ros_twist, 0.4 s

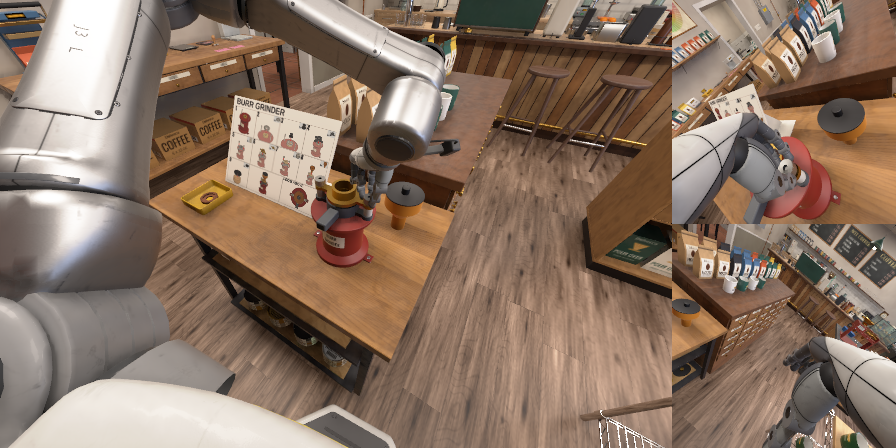R 406 -389 444, 0 0 -100, 100 0 0, 104, tips 9 -10 133, 25 112 135, 7 113 135, -11 113 131. L 532 138 212, -1 1 -100, -79 -61 0, 15, tips 16 -35 134, 26 -67 135, 5 -66 135, -11 -47 60. Base. Head 25 45. Camera 127 31 547, 64 30 -71, 42 -91 0

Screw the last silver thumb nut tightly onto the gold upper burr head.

right_twist: {linear: {x: 0.000, y: 0.001, z: 0.000}, angular: {x: 0.00, y: 0.00, z: 0.00}}
right_gripper: {position: 0.104}
right_thumb: {thumb_x: 0.000, thumb_y: 0.000, thumb_z: 0.000}
right_index: {index_x: 0.000, index_y: 0.000, index_z: 0.000}
right_middle: {middle_x: 0.000, middle_y: 0.000, middle_z: 0.000}
right_ring: {ring_x: 0.000, ring_y: 0.000, ring_z: 0.000}
left_twist: {linear: {x: 0.000, y: 0.003, z: 0.000}, angular: {x: 0.01, y: 0.00, z: -2.10}}
left_gripper: {position: 0.001}
left_thumb: {thumb_x: 0.000, thumb_y: 0.000, thumb_z: 0.002}
left_index: {index_x: 0.000, index_y: 0.000, index_z: 0.000}
left_middle: {middle_x: 0.000, middle_y: -0.004, middle_z: 0.003}
left_ring: {ring_x: 0.000, ring_y: 0.000, ring_z: 0.000}
cmd_vel: {linear: {x: 0.000, y: 0.000}, angular: {z: 0.000}}
head: {pan: 0.00, tilt: 0.00}
